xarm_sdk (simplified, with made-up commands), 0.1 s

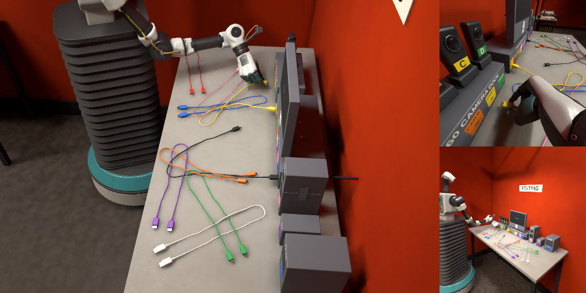R 561 -371 37, 53 -19 -83, -33 -94 0, 4, tips 15 32 124, 16 58 126, 6 44 63, -10 42 56, -22 41 51. Base. Camera 16 -1612 1089, 19 65 -73, 96 -28 0
arm.set_servo_cartesian([560.7, -371.0, 37.1, 179.7, -34.1, -19.1])
arm.set_gripper_position(32)
arm.move_thumb(15.3, 32.4, 123.9)
arm.move_index(15.7, 57.8, 125.9)
arm.move_middle(6.2, 44.3, 63.3)
arm.move_ring(-9.7, 41.7, 56.3)
arm.move_little(-21.7, 41.2, 51.3)
base.move(0.0, 0.0, 0.0)

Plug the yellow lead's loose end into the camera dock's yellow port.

arm.set_servo_cartesian([573.9, -376.6, 36.0, 179.6, -34.0, -20.1])
arm.set_gripper_position(0)
arm.move_thumb(16.3, 42.4, 120.9)
arm.move_index(17.7, 45.9, 121.9)
arm.move_middle(6.1, 44.9, 62.9)
arm.move_ring(-10.7, 43.4, 55.6)
arm.move_little(-21.5, 41.7, 51.0)
